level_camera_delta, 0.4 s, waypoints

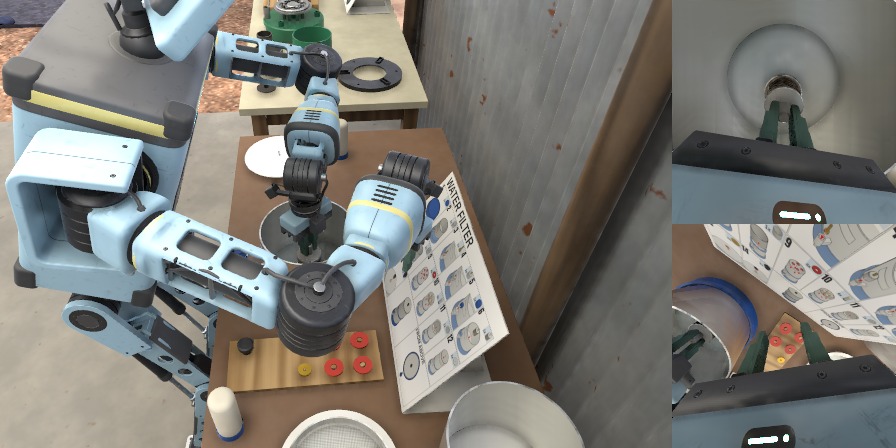R 109 744 673, -1 100 0, 78 1 -62, 45. L -70 841 796, 0 100 1, 68 -1 73, 15. Base. Camera 962, -1 69 72, 100 1 0

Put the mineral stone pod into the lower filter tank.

R500500500500501499500 L500502500500500500485 B500500500
